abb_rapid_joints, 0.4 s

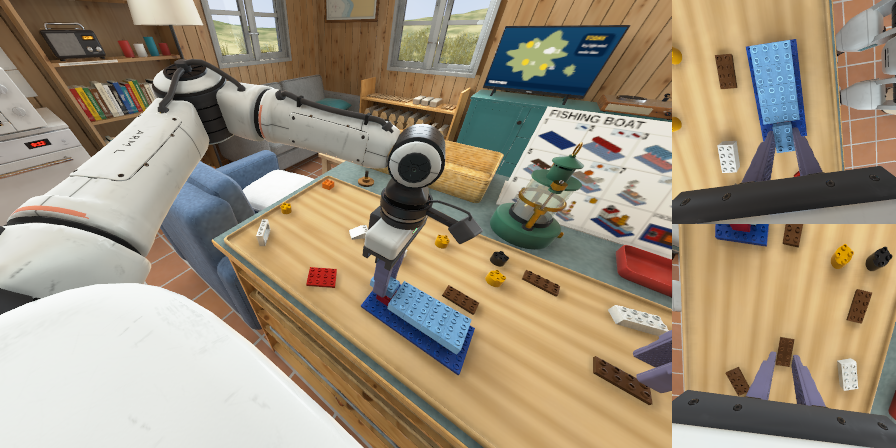R joints 113 45 -114 94 -74 82 -42, 494 -252 66, 0 0 -100, 100 -6 0, 29. L joints 107 36 -103 112 102 -82 -18, 403 126 58, 0 0 -100, -100 4 0, 31. Torso joints 274. Base. Camera 138 50 432, 61 45 -65, 59 -80 0
T_ROB_R: MoveAbsJ [112.7,44.9,-113.9,93.7,-74.4,81.6,-42.3], vmax, fine, tool0;
T_ROB_R: g_MoveTo 29.5;
T_ROB_L: MoveAbsJ [107.4,35.6,-103.2,112.0,102.3,-82.5,-18.2], vmax, fine, tool0;
T_ROB_L: g_MoveTo 30.7;
Set_torso [274.3];
Set_base [0.0,0.0,0.0];

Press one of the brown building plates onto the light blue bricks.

T_ROB_R: MoveAbsJ [108.8,44.8,-115.1,94.0,-77.3,77.6,-40.7], vmax, fine, tool0;
T_ROB_L: MoveAbsJ [106.7,35.3,-103.8,112.4,101.1,-81.1,-17.6], vmax, fine, tool0;
T_ROB_L: g_MoveTo 15.7;
Set_base [-0.2,0.0,0.0];
